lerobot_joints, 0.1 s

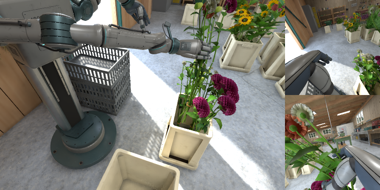R joints 95 -24 62 42 11 24 -26, 648 365 860, 23 84 -49, 94 -7 32, 75, tips 15 4 122, 21 97 121, 4 92 123, -12 91 119, -28 104 96. L joints 169 67 32 140 17 161 -79, 375 334 918, 41 17 -90, 38 -92 0, 93, tips 15 10 122, 21 -103 119, 4 -105 123, -13 -106 119, -28 -102 98. Torso joints 626. Camera 759 -301 1146, -38 62 -68, 84 54 2
{"right_j1.pos": 95.5, "right_j2.pos": -23.6, "right_j3.pos": 61.8, "right_j4.pos": 42.2, "right_j5.pos": 11.1, "right_j6.pos": 24.0, "right_j7.pos": -26.1, "right_grip.pos": 81, "right_thumb_x.pos": 14.7, "right_thumb_y.pos": 4.5, "right_thumb_z.pos": 122.1, "right_index_x.pos": 20.9, "right_index_y.pos": 97.5, "right_index_z.pos": 120.9, "right_middle_x.pos": 3.7, "right_middle_y.pos": 92.4, "right_middle_z.pos": 123.2, "right_ring_x.pos": -12.3, "right_ring_y.pos": 90.5, "right_ring_z.pos": 119.4, "right_little_x.pos": -28.1, "right_little_y.pos": 104.2, "right_little_z.pos": 96.4, "left_j1.pos": 169.3, "left_j2.pos": 66.6, "left_j3.pos": 31.6, "left_j4.pos": 139.8, "left_j5.pos": 17.2, "left_j6.pos": 160.9, "left_j7.pos": -79.3, "left_grip.pos": 100, "left_thumb_x.pos": 15.0, "left_thumb_y.pos": 9.8, "left_thumb_z.pos": 122.0, "left_index_x.pos": 21.3, "left_index_y.pos": -103.4, "left_index_z.pos": 119.0, "left_middle_x.pos": 3.9, "left_middle_y.pos": -105.0, "left_middle_z.pos": 122.9, "left_ring_x.pos": -12.6, "left_ring_y.pos": -105.6, "left_ring_z.pos": 119.4, "left_little_x.pos": -28.3, "left_little_y.pos": -101.6, "left_little_z.pos": 98.4, "t1.pos": 625.5}

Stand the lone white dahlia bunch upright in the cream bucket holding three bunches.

{"right_j1.pos": 95.0, "right_j2.pos": -23.3, "right_j3.pos": 61.9, "right_j4.pos": 42.8, "right_j5.pos": 9.1, "right_j6.pos": 24.7, "right_j7.pos": -25.3, "right_grip.pos": 65, "right_thumb_x.pos": 14.3, "right_thumb_y.pos": 18.6, "right_thumb_z.pos": 121.3, "right_index_x.pos": 21.6, "right_index_y.pos": 95.0, "right_index_z.pos": 122.0, "right_middle_x.pos": 5.3, "right_middle_y.pos": 86.3, "right_middle_z.pos": 123.0, "right_ring_x.pos": -12.3, "right_ring_y.pos": 90.3, "right_ring_z.pos": 119.4, "right_little_x.pos": -28.0, "right_little_y.pos": 104.3, "right_little_z.pos": 96.3, "left_j1.pos": 169.5, "left_j2.pos": 66.6, "left_j3.pos": 31.5, "left_j4.pos": 139.9, "left_j5.pos": 17.2, "left_j6.pos": 160.9, "left_j7.pos": -79.3, "left_grip.pos": 100, "left_thumb_x.pos": 15.0, "left_thumb_y.pos": 9.8, "left_thumb_z.pos": 122.0, "left_index_x.pos": 21.3, "left_index_y.pos": -103.4, "left_index_z.pos": 119.1, "left_middle_x.pos": 3.9, "left_middle_y.pos": -104.9, "left_middle_z.pos": 122.9, "left_ring_x.pos": -12.6, "left_ring_y.pos": -105.6, "left_ring_z.pos": 119.4, "left_little_x.pos": -28.3, "left_little_y.pos": -101.5, "left_little_z.pos": 98.4, "t1.pos": 625.7}
